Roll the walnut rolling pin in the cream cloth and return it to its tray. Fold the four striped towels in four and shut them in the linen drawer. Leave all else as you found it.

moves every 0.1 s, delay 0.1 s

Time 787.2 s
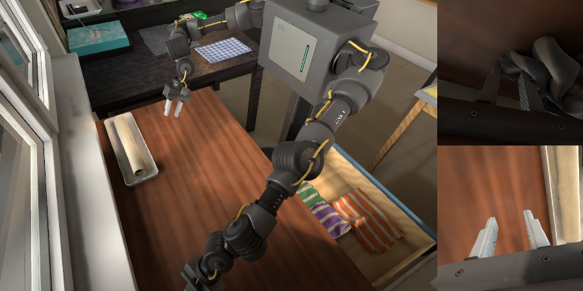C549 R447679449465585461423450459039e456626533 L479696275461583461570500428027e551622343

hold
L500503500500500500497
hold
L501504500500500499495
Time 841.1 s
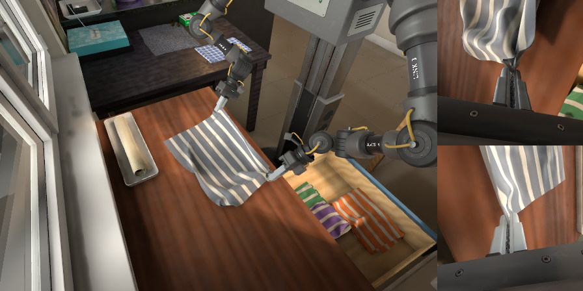C549 R498686464449574456434434464002e483612523 L548685371434574485566566536003e616596334

R511512507499500502500e525517520 L512512507499500502500
R509510505499500502500e522514516 L510510505
R506507504499500502500e517510512 L507507504499500501500
R504504503e512507508 L504505503499500501500
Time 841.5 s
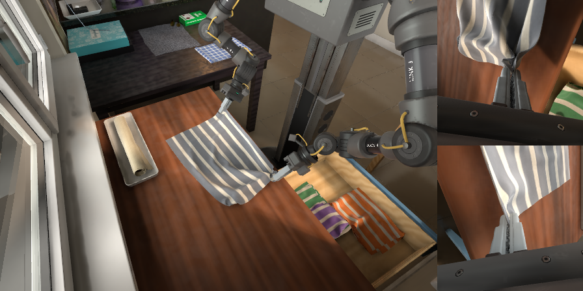C549 R503691467447572456436431465002e492619531 L553691374433572484565568535003e617601338

L502502501499500501500
hold
hold
R500500500
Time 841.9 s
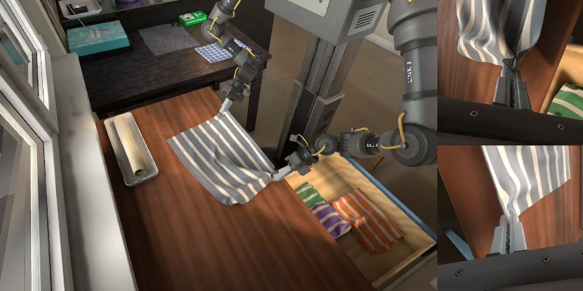C549 R504692468446571455437431466002e495621533 L554691374432571483564569534003e618603339

hold
hold
hold
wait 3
R500500500500500500510 L500500500500500500510
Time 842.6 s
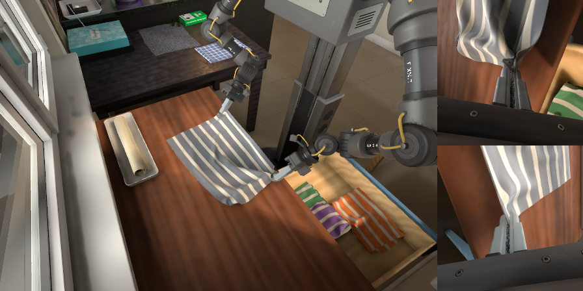C549 R504692468446572455437431465002e495621533 L554691374432571483564569534003e618603339

L500500500500500500509
hold
hold
L500500500500500500506
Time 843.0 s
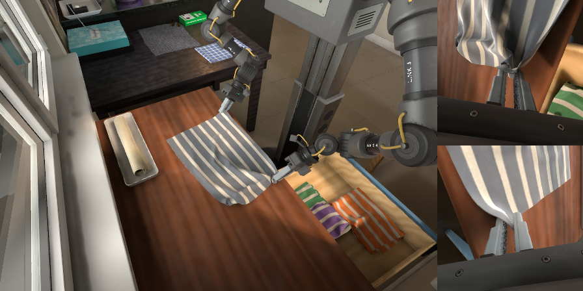C549 R504692468446572455437431465012e495621533 L554691374432571483564569534012e618603339

hold
hold
hold
R500500500500500500504 L500500501500500500506
